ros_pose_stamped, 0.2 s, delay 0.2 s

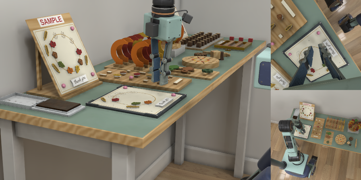R 390 55 71, 6 -9 -99, -93 36 -8, 21. Base. Camera -104 1221 401, 42 -86 -28, -90 -45 2
pose: {position: {x: 0.3903, y: 0.0547, z: 0.0714}, orientation: {x: 0.563, y: -0.825, z: 0.053, w: 0.002}}
gripper: {position: 0.0213}
base: {forward: 0.0000, left: 0.0000, turn_left: 0.000}

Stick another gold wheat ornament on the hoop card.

pose: {position: {x: 0.4009, y: 0.0261, z: 0.0749}, orientation: {x: 0.440, y: -0.897, z: 0.043, w: 0.003}}
base: {forward: 0.0000, left: -0.0001, turn_left: 0.000}
